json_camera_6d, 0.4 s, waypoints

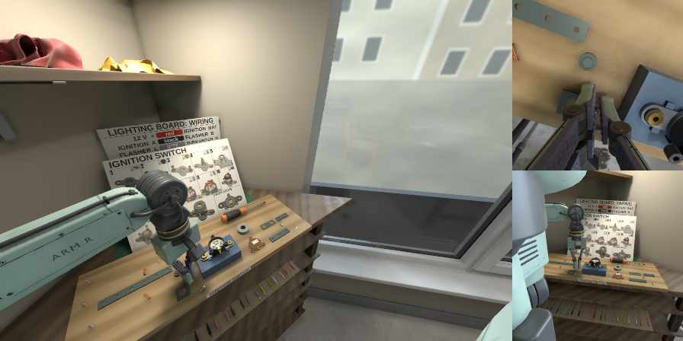R -174 258 435, 1 89 46, 58 -38 72, 4. Base. Camera 484, 0 -88 -47
{"arm": {"position": [-0.174, 0.258, 0.435], "rotation": [-0.817, -0.257, 0.516, 0.576, -0.379, 0.724], "gripper": 0.004}, "base": [0.000, 0.000, 0.000]}

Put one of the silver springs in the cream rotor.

{"arm": {"position": [-0.160, 0.195, 0.425], "rotation": [-0.817, -0.257, 0.516, 0.576, -0.378, 0.725], "gripper": 0.004}, "base": [0.000, 0.000, 0.000]}
